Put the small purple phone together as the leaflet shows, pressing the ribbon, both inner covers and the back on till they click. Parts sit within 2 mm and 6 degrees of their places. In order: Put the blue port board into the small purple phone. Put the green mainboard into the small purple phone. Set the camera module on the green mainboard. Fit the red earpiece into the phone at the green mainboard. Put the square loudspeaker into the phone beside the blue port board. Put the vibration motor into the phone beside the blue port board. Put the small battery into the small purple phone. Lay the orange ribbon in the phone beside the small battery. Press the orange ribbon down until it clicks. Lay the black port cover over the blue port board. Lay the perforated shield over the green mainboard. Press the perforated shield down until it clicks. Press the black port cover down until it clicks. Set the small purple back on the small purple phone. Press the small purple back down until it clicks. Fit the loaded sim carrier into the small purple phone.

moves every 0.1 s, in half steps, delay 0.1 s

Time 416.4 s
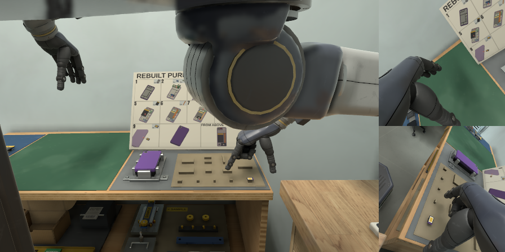C518 R537583403497600500401497514071t515488623i515606624m506543574r490540566l478539559e584521330 L417525426500600500494500400096t515512623i521394624m504394625r487393622l472396602e347500370

R499498496500530500500i500488501
R501498494500534500500t500510500i500489500
R501500497500536500500t500511500i500489500e503490469
R501498497500536500500t500512500i500489500
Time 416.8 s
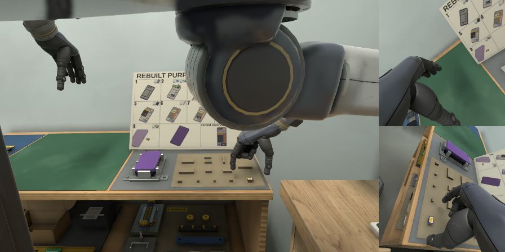C518 R538583403498600500407498536046t515506625i515591626m506543574r490540566l478539559e585520323 L417525426500600500494500400096t515512623i521394624m504394625r487393622l472396602e347500370

R501498497500534500500t500511500i500489500
R501500497502534499500t500509500i500489500e502482477
R501498497502536499500t500508500i500488500
R501498497500536500500t500509500i500488500
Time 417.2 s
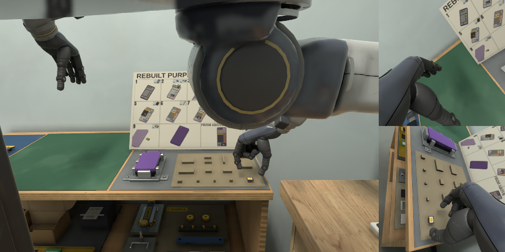C518 R538583403498600501420498559026t515519625i515577626m506543574r490540566l478539559e586516317 L417525426500600500494500400096t515512623i521394624m504394625r487393622l472396602e347500370

R501500497499536498500t500505499i500493499l501500500e502464492
R501500497499536498500t502525492i503475492m500500498r500500498l501500499
R501498497500536500500t500504499i500495499m499500500r501500500l501500500e497450507
R501498497500536500500t502518494i503483494m500500498r500500499l500500499
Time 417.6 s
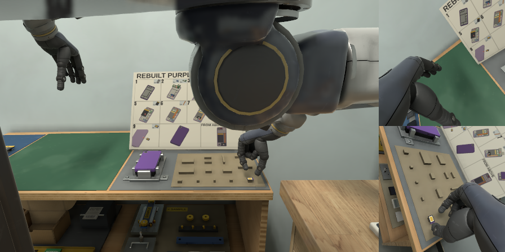C518 R538583402499600501439499579005t516532623i516561624m506543574r490540566l479539559e586508315 L417525426500600500494500400096t515512623i521394624m504394625r487393622l472396602e347500370

R499498496500534500500t499490503i498511503m500500501r500500501l500500501
R498498497500534500500i498510503
R498498497500536500500
R501500497500536500500
